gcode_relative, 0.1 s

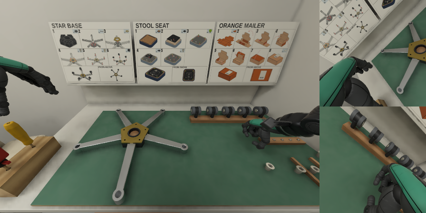R 488 -375 71, -3 -1 -100, 100 1 -3, 14, tips 17 27 106, 17 67 106, 6 44 73, -10 40 65, -21 39 59. L 457 363 285, 0 -1 -100, -98 20 0, 96, tips 15 12 123, 21 -106 124, 4 -106 125, -13 -107 122, -28 -104 102. Base. Head 0 20. Camera 193 0 432, 84 0 -54, 0 -100 0

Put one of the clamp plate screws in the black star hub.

T1 G91 G1 X2.3 Y-6.9 Z-0.9 A0.0 B0.3 C3.9 S13.8
T1 M100 (thumb) 0.5 3.0 0.0
